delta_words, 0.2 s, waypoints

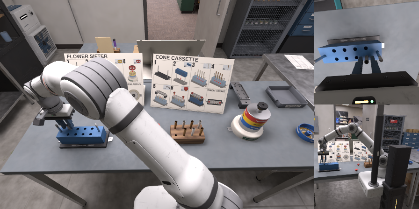R -406 577 403, 0 100 0, -100 0 -2, 22. Base. Camera 684, 0 73 68, 100 0 0

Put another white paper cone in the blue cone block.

R right 2 up 22 B500500500
